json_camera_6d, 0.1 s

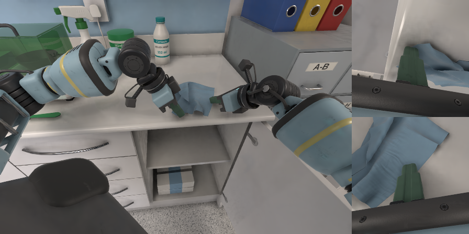R 131 -59 554, -49 -2 87, 81 -38 45, 0. L 13 -14 501, 51 58 64, -19 -64 74, 0. Head 39 41. Camera 1205, 0 -75 -66
{"right": {"position": [0.131, -0.059, 0.554], "rotation": [-0.322, -0.923, -0.209, 0.807, -0.383, 0.449], "gripper": 0.000}, "left": {"position": [0.013, -0.014, 0.501], "rotation": [-0.841, 0.497, 0.212, -0.192, -0.642, 0.742], "gripper": 0.000}, "head": [0.680, 0.719]}

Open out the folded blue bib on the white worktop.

{"right": {"position": [0.133, -0.055, 0.558], "rotation": [-0.327, -0.925, -0.195, 0.808, -0.381, 0.449], "gripper": 0.000}, "left": {"position": [0.013, -0.010, 0.505], "rotation": [-0.847, 0.492, 0.203, -0.192, -0.638, 0.745], "gripper": 0.000}, "head": [0.678, 0.719]}
